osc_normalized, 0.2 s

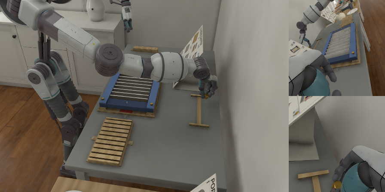R 910 -76 866, 1 -1 -100, 67 74 0, 17, tips 22 37 153, 30 74 154, 6 76 154. L 346 433 992, 1 0 -100, -46 89 0, 11, tips 24 -36 133, 26 -81 135, 9 -54 92. Base. Camera 767 -1325 1736, -13 80 -59, 99 17 0

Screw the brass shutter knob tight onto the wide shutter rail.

[-0.215, -0.068, 0.132, 0.004, 0.000, 0.310, 0.96, 0.001, 0.022, -0.004, -0.004, -0.018, -0.004, -0.003, -0.008, 0.000, 0.000, 0.000, 0.000, 0.000, 0.000, 0.000, 0.82, 0.000, 0.000, 0.000, 0.000, 0.000, 0.000, 0.000, 0.000, 0.000, 0.000, 0.000, 0.000]
